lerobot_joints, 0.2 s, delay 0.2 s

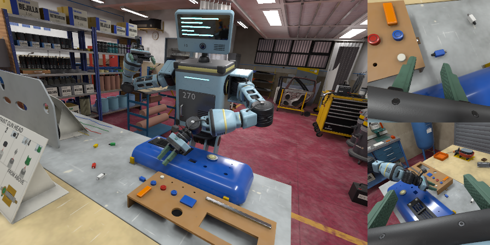R joints 58 61 4 135 -78 71 10, 345 -220 452, 57 77 -29, 81 -58 5, 110. L joints 86 37 -97 100 37 -44 -121, 574 101 53, 64 -34 -69, -46 -89 1, 42. Torso joints 508. Base. Camera 1153 510 479, -83 -46 -33, -50 86 8
{"right_j1.pos": 58.3, "right_j2.pos": 60.7, "right_j3.pos": 4.2, "right_j4.pos": 135.2, "right_j5.pos": -78.0, "right_j6.pos": 71.1, "right_j7.pos": 9.9, "right_grip.pos": 100, "left_j1.pos": 86.0, "left_j2.pos": 37.0, "left_j3.pos": -97.4, "left_j4.pos": 99.5, "left_j5.pos": 36.6, "left_j6.pos": -43.6, "left_j7.pos": -121.0, "left_grip.pos": 38, "t1.pos": 508.2, "forward.pos": 0.0, "left.pos": 0.0, "turn_left.pos": 0.0}

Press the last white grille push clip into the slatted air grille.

{"right_j1.pos": 58.2, "right_j2.pos": 60.7, "right_j3.pos": 4.3, "right_j4.pos": 135.2, "right_j5.pos": -78.0, "right_j6.pos": 71.1, "right_j7.pos": 9.9, "right_grip.pos": 100, "left_j1.pos": 86.1, "left_j2.pos": 36.6, "left_j3.pos": -97.2, "left_j4.pos": 91.5, "left_j5.pos": 38.8, "left_j6.pos": -41.0, "left_j7.pos": -122.2, "left_grip.pos": 38, "t1.pos": 508.3, "forward.pos": 0.0, "left.pos": 0.2, "turn_left.pos": 0.0}
